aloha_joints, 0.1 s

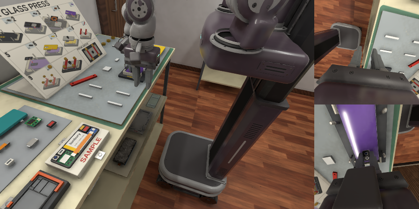R joints -35 45 31 78 0 26 125, 412 57 885, 0 0 -100, -100 0 0, 20. L joints 11 16 37 124 2 4 -103, 299 234 949, -1 0 -100, 100 0 -1, 30. Torso joints 796. Base. Camera 141 636 1253, 18 -71 -68, -95 -30 6
[0.186, 0.277, 0.638, 2.159, 0.034, 0.074, -1.790, 0.32, -0.611, 0.785, 0.539, 1.356, -0.002, 0.454, 2.182, 0.21, 0.796, 0.000, 0.000, 0.000]

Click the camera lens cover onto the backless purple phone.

[0.186, 0.278, 0.637, 2.158, 0.034, 0.075, -1.790, 0.32, -0.611, 0.794, 0.541, 1.350, -0.002, 0.449, 2.181, 0.00, 0.796, 0.000, 0.000, 0.000]
